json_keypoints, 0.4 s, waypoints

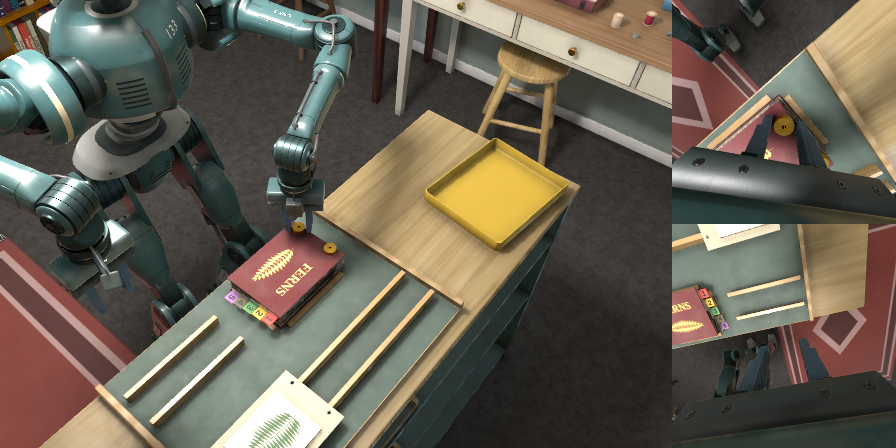R 465 -378 268, 0 1 -100, 1 -100 -1, 42. L 476 28 77, -1 0 -100, 80 60 0, 33. Base. Camera 1084 -568 1085, -42 49 -76, 76 64 0
{"right": {"points": [464.9, -379.1, 387.8, 464.6, -347.4, 268.0, 465.3, -409.2, 267.6]}, "left": {"points": [476.6, 27.4, 197.1, 497.2, 43.9, 77.0, 454.7, 11.8, 77.1]}, "base": [0.0, 0.0, 0.000]}

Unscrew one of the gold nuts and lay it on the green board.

{"right": {"points": [464.7, -379.0, 388.2, 464.5, -347.3, 268.4, 465.1, -409.0, 268.0]}, "left": {"points": [476.6, 27.5, 197.2, 484.1, 34.1, 77.2, 467.9, 21.8, 77.2]}, "base": [0.0, 0.1, 0.000]}
